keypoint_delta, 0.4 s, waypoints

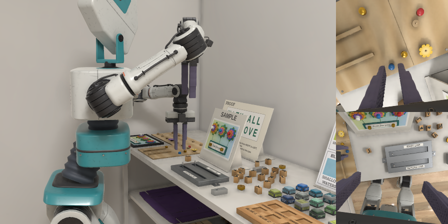R 80 144 1433, 0 100 0, 16 0 -99, 128. L 56 414 1649, 0 100 0, 98 0 19, 26. Base. Camera 448, 0 15 99, 100 0 0

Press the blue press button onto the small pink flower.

L499514500 B500500500
